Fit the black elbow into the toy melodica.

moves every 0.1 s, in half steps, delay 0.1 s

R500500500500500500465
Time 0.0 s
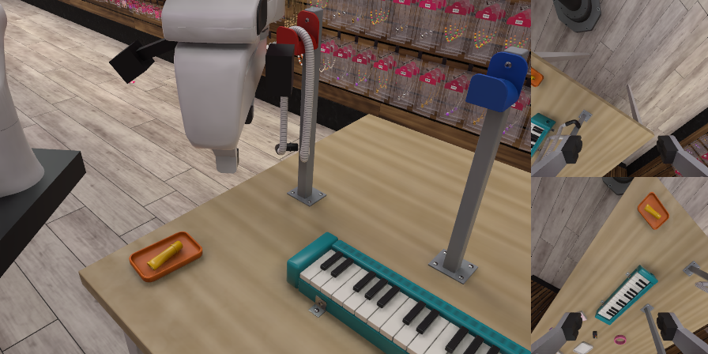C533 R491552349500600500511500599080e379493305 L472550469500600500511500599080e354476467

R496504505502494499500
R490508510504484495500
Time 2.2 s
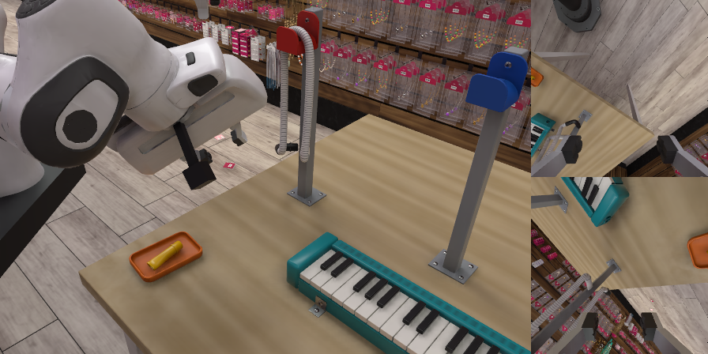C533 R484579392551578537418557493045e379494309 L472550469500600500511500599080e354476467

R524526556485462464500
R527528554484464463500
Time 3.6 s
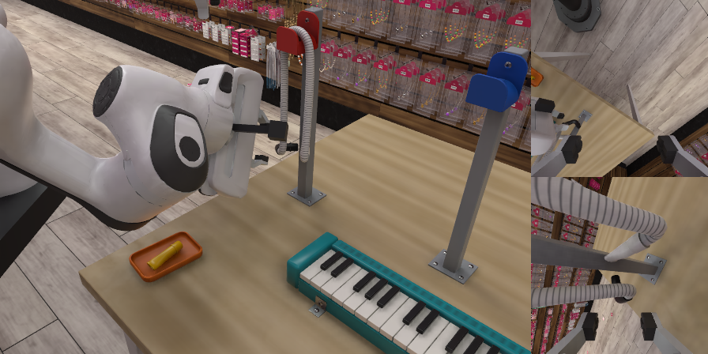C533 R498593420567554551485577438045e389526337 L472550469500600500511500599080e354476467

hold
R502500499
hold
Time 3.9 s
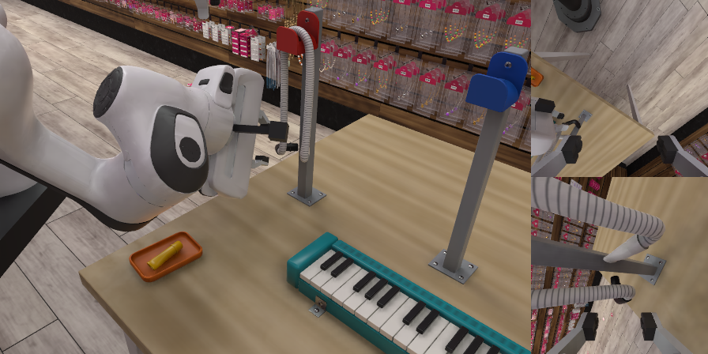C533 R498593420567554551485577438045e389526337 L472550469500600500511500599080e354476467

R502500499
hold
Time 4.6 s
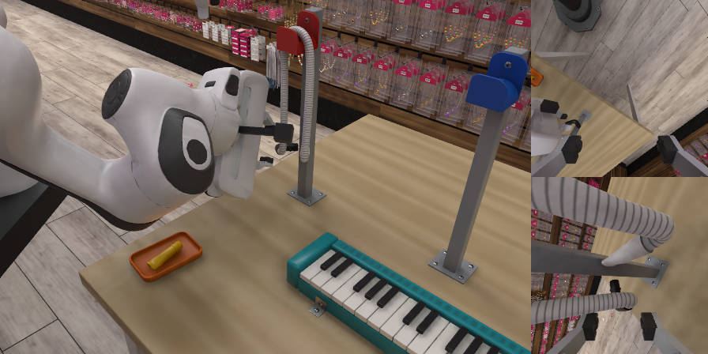C533 R501595422567555550484577438045e392530335 L472550469500600500511500599080e354476467

R520514518
R519514514
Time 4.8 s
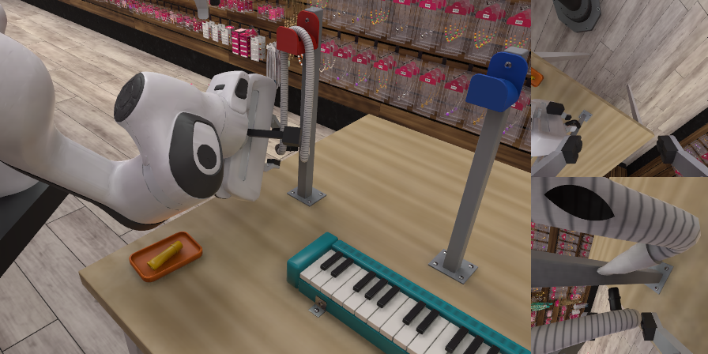C533 R504596423567555550484577438045e395534334 L472550469500600500511500599080e354476467

R512508506
hold
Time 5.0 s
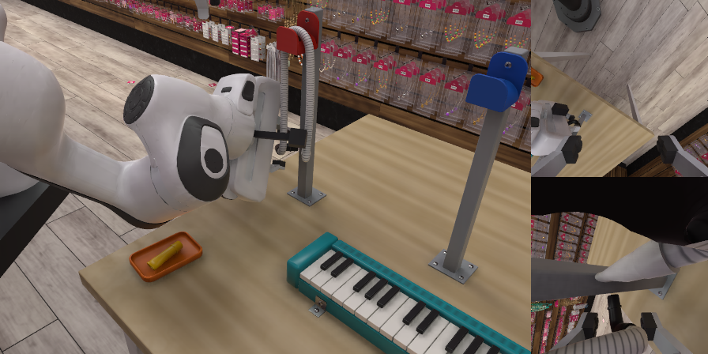C533 R506598425567555550484577438045e397538333 L472550469500600500511500599080e354476467

hold
hold
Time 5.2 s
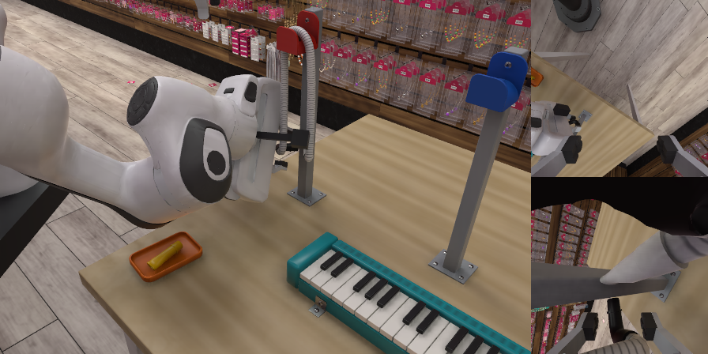C533 R506598425567554551484577438045e397539333 L472550469500600500511500599080e354476467

hold
hold
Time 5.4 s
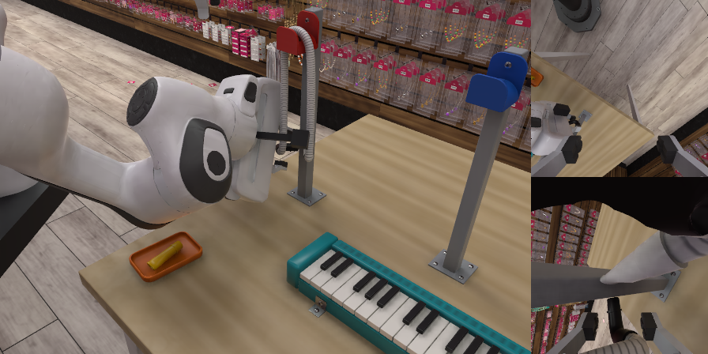C533 R506598425567554551484577438045e397539333 L472550469500600500511500599080e354476467

R498500504
hold
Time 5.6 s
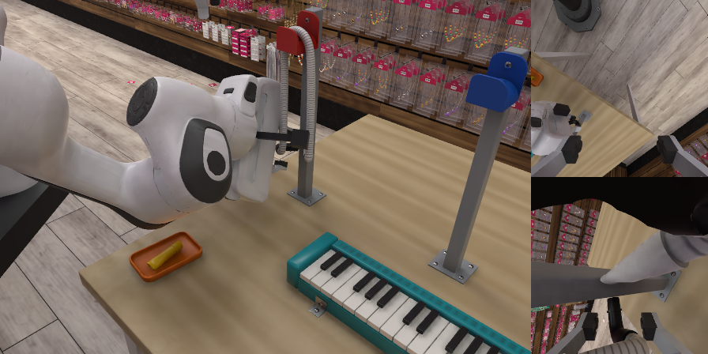C533 R506598425567554551484577438045e397539333 L472550469500600500511500599080e354476467

hold
R502500499500502500500
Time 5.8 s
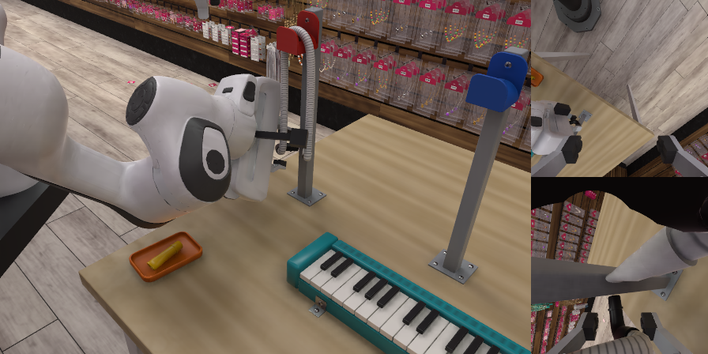C533 R506598426567554551484577438045e397539334 L472550469500600500511500599080e354476467

hold
hold
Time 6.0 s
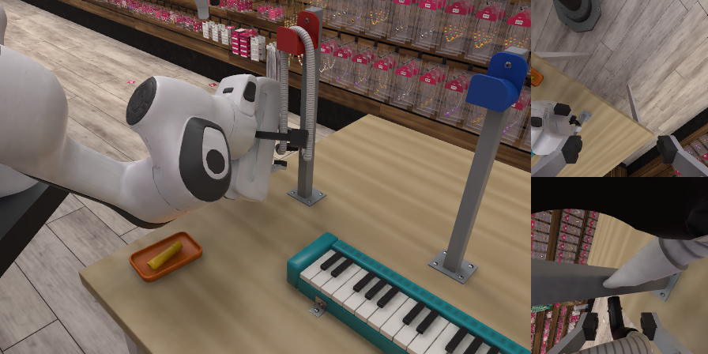C533 R506598426567554550484577438045e397539334 L472550469500600500511500599080e354476467

hold
hold
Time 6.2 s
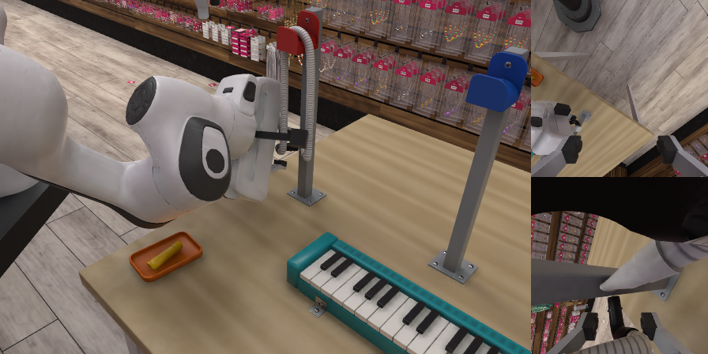C533 R506598426567554550484577438045e397539334 L472550469500600500511500599080e354476467

hold
hold
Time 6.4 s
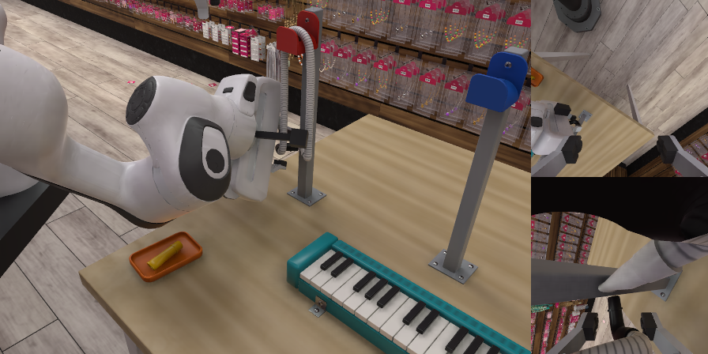C533 R506598426567554550484577438045e397539334 L472550469500600500511500599080e354476467

hold
R500500500500500500460
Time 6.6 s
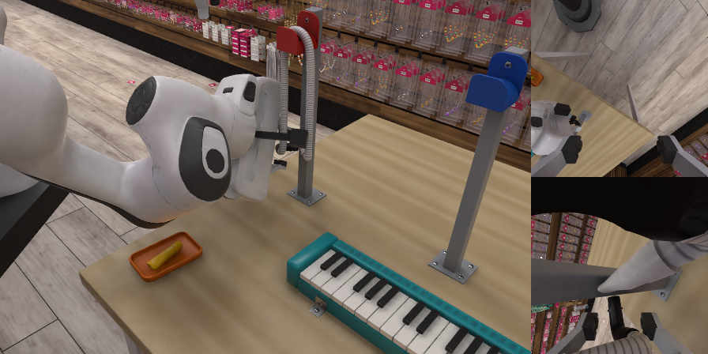C533 R506598426567554550484577438045e397539334 L472550469500600500511500599080e354476467

R500500500500500500460
R500500500500500500460
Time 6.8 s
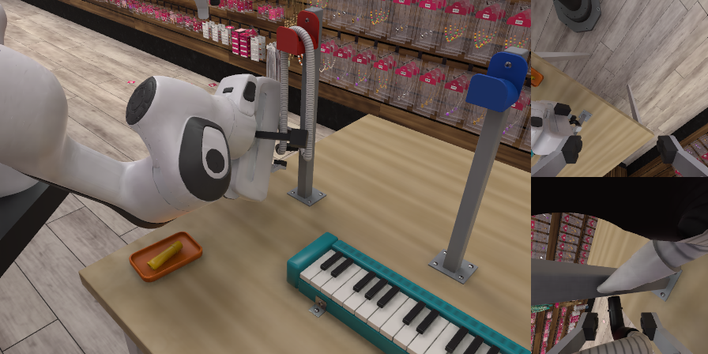C533 R506598426567554550484577438045e397539334 L472550469500600500511500599080e354476467

hold
R500500500500500500461
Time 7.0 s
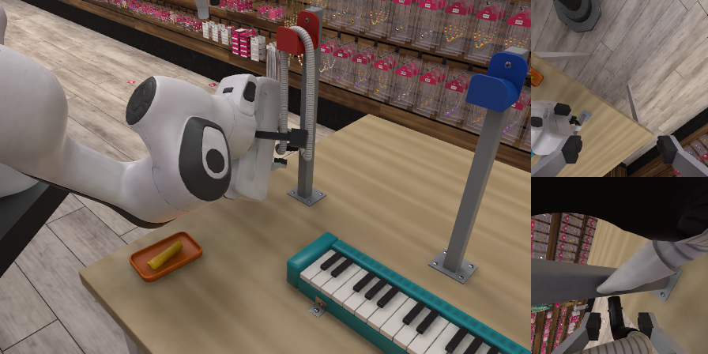C533 R506598426567554550484577438028e397539334 L472550469500600500511500599080e354476467

hold
hold
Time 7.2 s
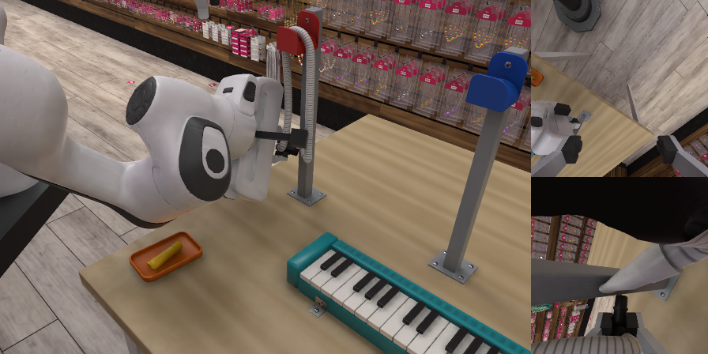C533 R506598426567554550484577438014e397539334 L472550469500600500511500599080e354476467

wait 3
R495504486493504500500
R492506471484510501500
